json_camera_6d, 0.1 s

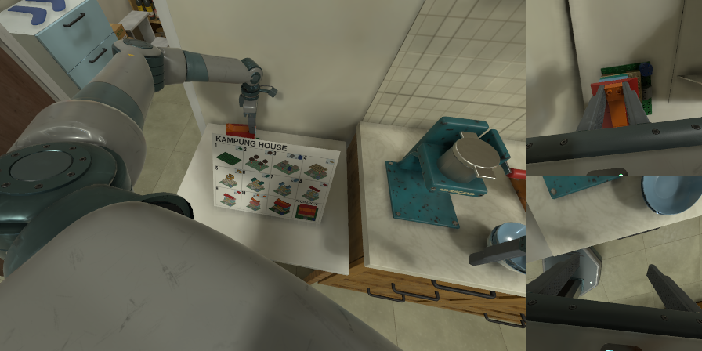R 516 213 442, 0 53 85, 83 48 -30, 128. L -47 -211 943, 0 53 85, -7 85 -52, 31. Base. Head 34 58. Camera 800, 0 -52 -85
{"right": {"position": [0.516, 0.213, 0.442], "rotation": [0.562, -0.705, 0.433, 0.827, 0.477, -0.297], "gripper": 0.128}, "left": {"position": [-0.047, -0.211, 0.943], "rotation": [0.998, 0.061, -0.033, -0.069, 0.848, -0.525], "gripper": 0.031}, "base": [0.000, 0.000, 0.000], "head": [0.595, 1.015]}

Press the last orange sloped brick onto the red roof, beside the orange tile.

{"right": {"position": [0.516, 0.213, 0.442], "rotation": [0.563, -0.704, 0.433, 0.827, 0.478, -0.297], "gripper": 0.128}, "left": {"position": [-0.048, -0.209, 0.943], "rotation": [0.998, 0.061, -0.033, -0.069, 0.848, -0.525], "gripper": 0.021}, "base": [0.000, 0.000, 0.000], "head": [0.595, 1.015]}
